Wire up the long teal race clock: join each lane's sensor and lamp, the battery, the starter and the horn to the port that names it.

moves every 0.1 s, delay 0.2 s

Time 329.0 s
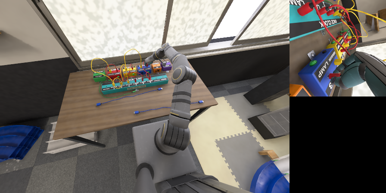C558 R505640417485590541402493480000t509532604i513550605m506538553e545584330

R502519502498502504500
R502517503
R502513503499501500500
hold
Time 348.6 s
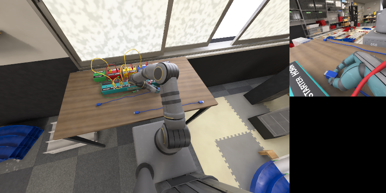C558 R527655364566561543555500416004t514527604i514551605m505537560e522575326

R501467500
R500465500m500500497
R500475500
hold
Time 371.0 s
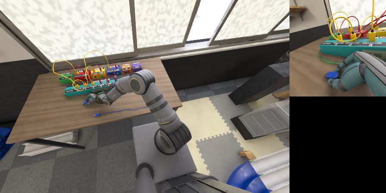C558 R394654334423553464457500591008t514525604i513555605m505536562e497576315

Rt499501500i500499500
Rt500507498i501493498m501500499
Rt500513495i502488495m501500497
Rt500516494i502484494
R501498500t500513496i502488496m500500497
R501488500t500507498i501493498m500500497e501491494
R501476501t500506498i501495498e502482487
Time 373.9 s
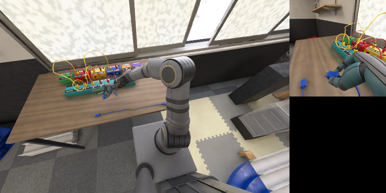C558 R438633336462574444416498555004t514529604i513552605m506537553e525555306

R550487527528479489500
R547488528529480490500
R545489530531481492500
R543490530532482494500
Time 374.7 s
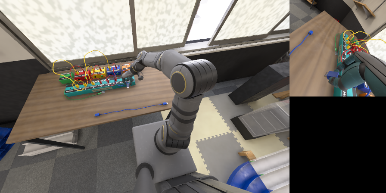C558 R473626355498600497400499509004t514529604i513552605m506537553e530548292

R533494534531486502500i501494498
R529496536528488502500
R520499541523490503500
R511502546517493502500
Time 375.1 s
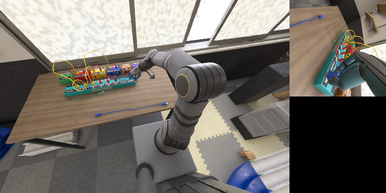C558 R485624367496594533400499491005t513528604i513552605m506537553e532546289

R502505551510495502500t501507498i501493498
R495506554506498501500t501509497i501492498
R490507555t501511496i501490497
R486508554501500500500t501512496i502488496
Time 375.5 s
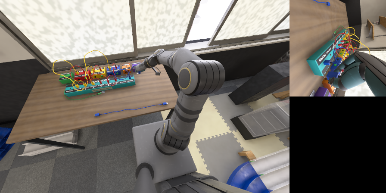C558 R490623383489584552402499481005t513527604i513552605m506537553e536549297

R481509552t501513496i502486495
R476509547t502514495i503485494
R468510541
R462511533t501514495
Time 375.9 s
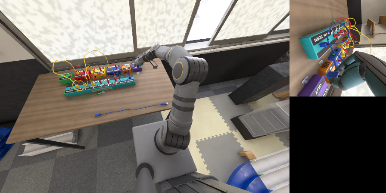C558 R486626401488584554402500479004t513528604i513552605m506537553e536559313

R457512526i502486495
R457512520
R459512514
R465513509
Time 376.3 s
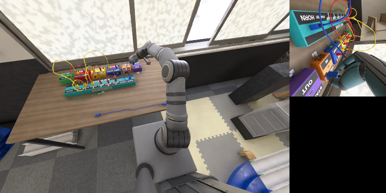C558 R475630413488584554402500479004t513528604i514551605m506537553e529571324

R473512505
R481510502
R489506501
Rt501510497i501490497
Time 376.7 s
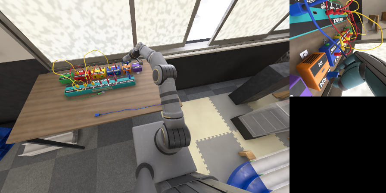C558 R462635417489584554402500480004t513528604i514551605m506537553e521580328

Rt500506498i500494498
hold
hold
hold
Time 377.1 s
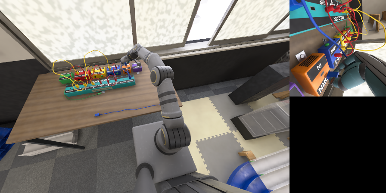C558 R459636418488583554402500480004t513528604i514552605m506537553e519582329

hold
R501500500498500501500
R501502500495500501500
R501504499494500501500
R500504500
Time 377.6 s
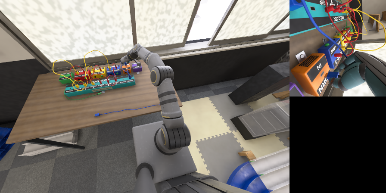C558 R459636418488583554402499480005t512528604i513552605m506537553e519582329

R500503500
R500503500
R500503500
R501504500
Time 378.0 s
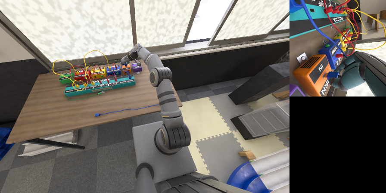C558 R459638417488586549402497480005t512528604i513552605m506537553e518585330

R501503500
hold
Rt501508498i501492498
Rt502510497i502490497
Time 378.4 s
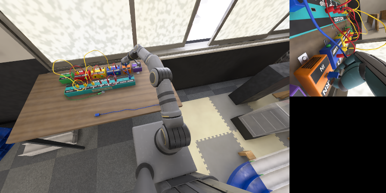C558 R459639418487586549402497480005t512528604i513552605m506537553e518586330

Rt502511497i502488497
Rt502513496i502486495
R501501500500501501500t504523491i504477490m500500501
R501501500499502502500t506533483i507468482
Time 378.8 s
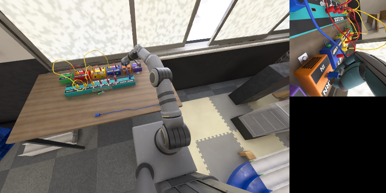C558 R459639418487586549402497480004t512528604i513552605m506537553e518586330

R502502500499502502500t506533482i507468481
R502503500499502502500t506533482i507467481m500500499
R502504500500502502500
R502505500500502502500i507467480
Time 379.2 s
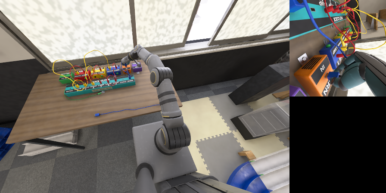C558 R459639417487586549402496481003t511529604i513551605m506537554e519585330

R502506500500502502500
R502507500499502502500
R502507501499502502500
hold
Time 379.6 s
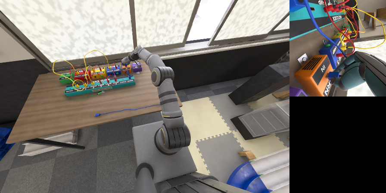C558 R460639417486586550402493483002t510530604i513551605m506537553e520584330

hold
R502506501
R502506501500503502500
R503506500500506504500
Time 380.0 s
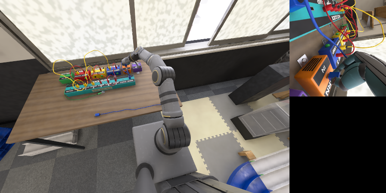C558 R460640418485586550402491485002t509530603i513552605m506537553e521584330

R503507500500506505500
R504508501500505504500
R503509501499503503500
R503510501499502502500
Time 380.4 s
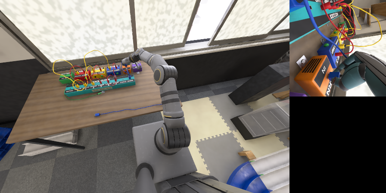C558 R460640417483585551401486491002t509531603i513552605m506537553e523582330

R503511501
R503512502
R503513502
R503513502
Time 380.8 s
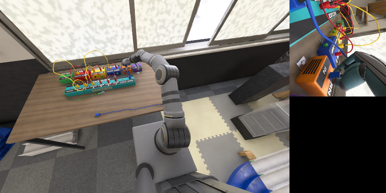C558 R460641417482584551402483493001t507531603i513552605m506537553e525581330

hold
R502512502499501499500
hold
hold
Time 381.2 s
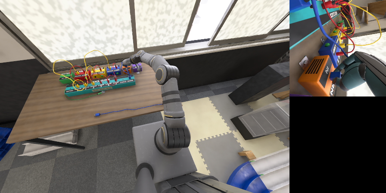C558 R460642417482584551402483493000t507532602i513552605m506537553e525582330

hold
R501503502t508524489i505472487
R501499501t502509497i501490497
R500498501t500499500i500501500
R501497500t500499500i500501500
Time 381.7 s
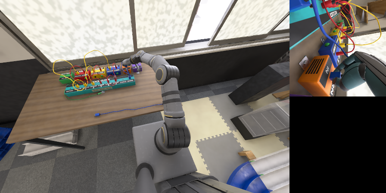C558 R460642417482584551402483494000t507532602i513552605m506537553e525581330

R505491497t500499500i500501500
R511485492t500499500i500502500
R522477486t501493500i500505499m500500502
R532473482t503492501i500504499m500499505
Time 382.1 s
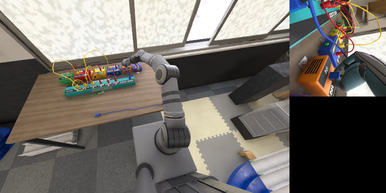C558 R460641416483585551402484494005t506529603i513555606m506537553e525580329

R542471479t504493501m500500505e525464476
R547473477t504496501i500499500m500500505e526465473
R549476472t503498501m499500505e526466468
R547480465e524467464
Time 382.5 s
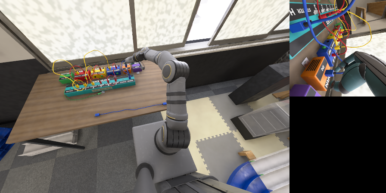C558 R469633411483584551402484494014t509523604i513561605m506537557e532570323

R540483455e518466457
R531486446m500500501
R523488440499500500500
R516490438498501500500m500500501
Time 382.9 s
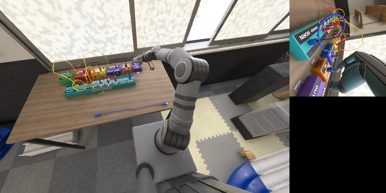C558 R485625400483584551402484494015t512521604i513559605m505537561e540559311

R509493444496504500500
R501497452493509499500
R491501466489515499500
R482504477486520500500
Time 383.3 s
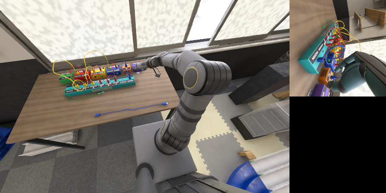C558 R491621380484585551401484496015t512521604i513559605m505536562e538548293

R475507488483524501500
R471509493481526502500
R469509495480527504500
R469509495481528506500
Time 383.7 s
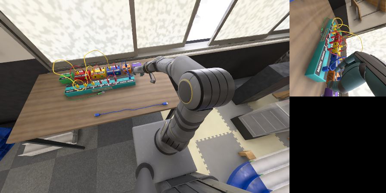C558 R487623370494591540403485519015t512521604i513559605m505536562e532545283

R468510493481528508500
R468511491481528510500
R468511488481527513500
R468512484482526515500
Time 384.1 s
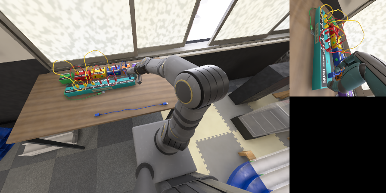C558 R477626368498598520415488551015t512521604i513559605m505536562e530545285

R468513479482525517500
R468514474482524518500
R471513471484521519500
R474513470487517518500
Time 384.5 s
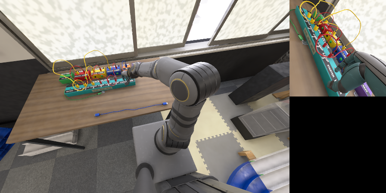C558 R465631362485599501437490577015t512521604i513559605m505536562e528546288

R477515469488515517500
R476516462488514519500e548521548
R473514454488514523500e558540567
R469511445489512527500e552557575
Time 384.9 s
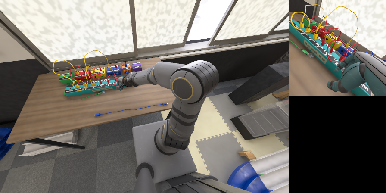C558 R455636351464593490457493590015t512521604i513559605m505536562e531547291

R468511441490511528500e532569575
R470513440490509527500e507572567
R473514441491507525500t501499500e486569556
R478513449493505521500
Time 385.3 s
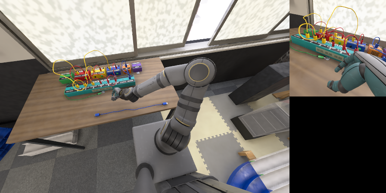C558 R444640334438577486474497596015t512521604i513559605m505536562e547563314

R483511459495504517500
R490507475497503511500
hold
R499501497
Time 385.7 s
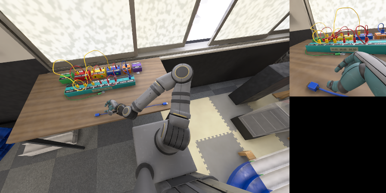C558 R435644316419557485481499598016t513520605i513559605m505536562e541583330

hold
hold
hold
hold
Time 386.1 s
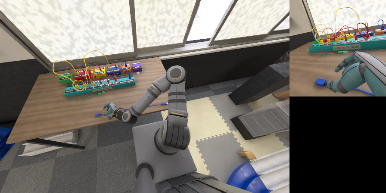C558 R434645313416553485483500598016t513520605i513559605m505536562e538587332

R494503499t500501500i500499500
R487507498t500505499i500496499
R478513497499499500500t500502500i500499500
R474516497t500503500i500498500
R476517497t501508498i501493498m500500498
R480516497t500501500i500501500m500501500
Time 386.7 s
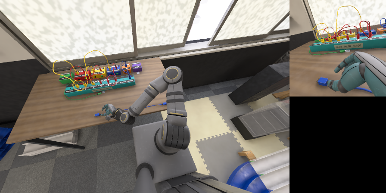C558 R430647312416553485482500598012t513522604i513557605m505536562e533589333

R486513498t500505499i500496499m500500499
R491510498t499496501i499503501m500500501
R495506499t500501500i500499500
Rt500496501i500502501
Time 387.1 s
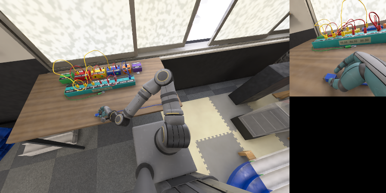C558 R423653311417553484482501598008t513526604i513555604m505537561e524594334

hold
Rt499500501i499500501
Rt499504500i499497500
Rt499505500i500496500
Rt499506500i500495500
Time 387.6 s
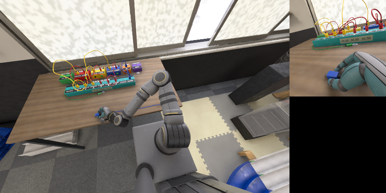C558 R421654311416553484482500598009t514524604i513555605m505536562e522595334

Rt499505500i500495500
Rt499505498i500495498
Rt500511496i501489496m500500498
Rt501516494i503484494m500500497
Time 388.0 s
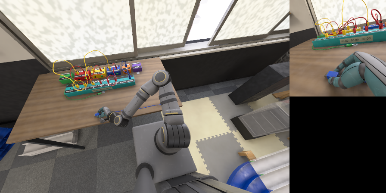C558 R421654311416553484482500598005t514528605i513554606m505536562e522595334

R501498500t501515494
R501488501t500516494i502484494m500500497
R500476501t500513495i501486495e509487498
R500466501t500508498i500491498m500500497e511481496
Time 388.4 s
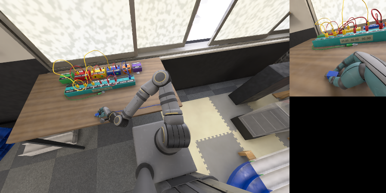C558 R421654311417553484482501598003t514530604i514553605m505537560e522595334

R501465500t501506498i501493498e512481496
R501474500m500500497
hold
hold
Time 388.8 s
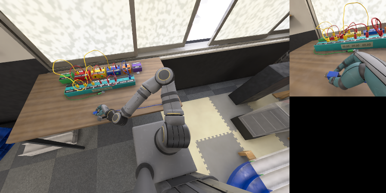C558 R421645311417553484482501598004t513529604i513553606m505537556e525590333

Rm500501499
hold
R501499501500499500500
R503498506501494497500
R505495512502487493500
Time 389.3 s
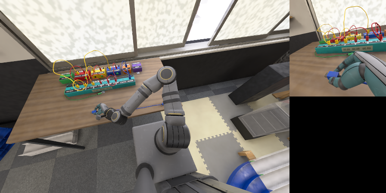C558 R421642311417553484482501598004t513528604i513553605m505537554e526588333

R508493519504479489500
R511492524505473486500t501508498i501492498
R513491526507470485500t501510497i501491497m500500499
R513490527508469485500t502512496i502489496
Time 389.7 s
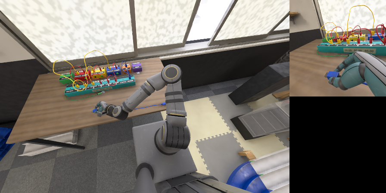C558 R423641314423559476470500595004t513528604i513553605m505538554e533583331

R513490527510469486500t502513496i502487496
R513490528512469486500t502515495i502486495
R513489527514469487500t501516494i502485494
R514489527515470488500
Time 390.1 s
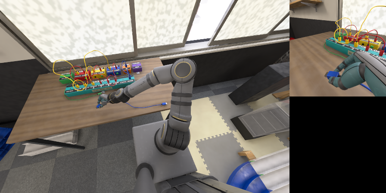C558 R427640322447574459439500579004t514529604i513552605m505538553e537565319

R515490527517471488500
R516492528518471489500
R517492528520472490500t501514495i502486495
R518492529521473492500t501512496i502488496
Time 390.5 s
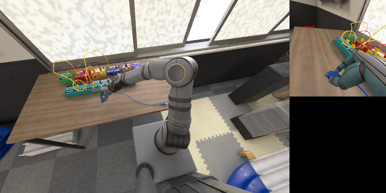C558 R433637331473587459415499553003t514529604i513552605m505538553e528556309

R519492531523474494500t500507498i501492498
R520492533525476495500i501493498
R522491535527478497500t500507498
R524491535529479498500
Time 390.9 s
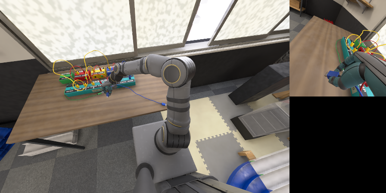C558 R439634341494597476403499522004t514529604i513553605m505538553e527556309

R526492537530482500500
R526493538531484501500
R526496539530487503500
R525498538529489504500
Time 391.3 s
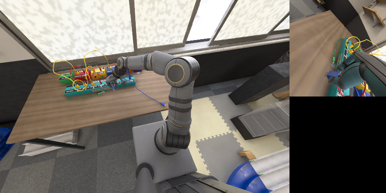C558 R447632354499600509400499496004t514529604i513553605m505538553e530556308

R521502536524492504500
R516506533520495503500
R509511529513497502500
R503513525508498502500
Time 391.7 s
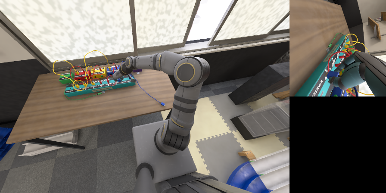C558 R455631368492591541402499482004t514529604i513553605m505538553e538556309

R500513520
R498512515
R499508509
hold
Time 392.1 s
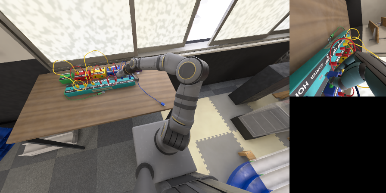C558 R457634378488585551402499479004t514529604i513553605m505538553e541561314

R500500501
hold
hold
R501501500501499498500
R500503500501497496500
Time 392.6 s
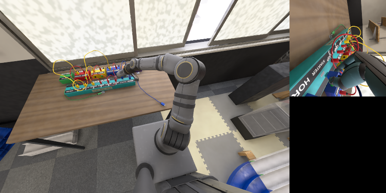C558 R457636380488585551402499479004t514529604i513553605m505538553e540563316

R500504500501497495500
R500504500
R500503500
R501504500500499500500
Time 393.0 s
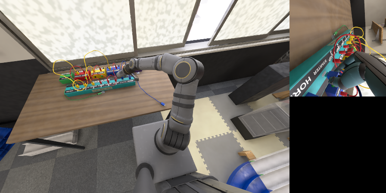C558 R456637380490585552403503476004t514529604i513553605m505538553e539563316

R500504500
R501504500
R500503500
Rt500508498
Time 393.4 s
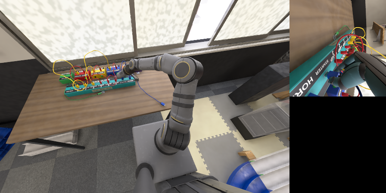C558 R456639380490585552403504475004t513529604i513553605m505538553e538563317

Rt500510497i501490497
Rt501511496i502489497
Rt501513496i502487496
Rt502514495i502485495
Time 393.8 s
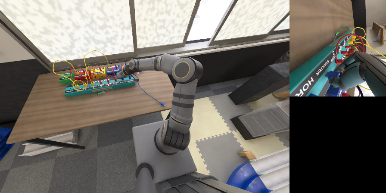C558 R456639380490585552403504475004t512529604i513553605m505538553e538564317

Rt502515494i503484494
R501502500
hold
R502503500i502484495
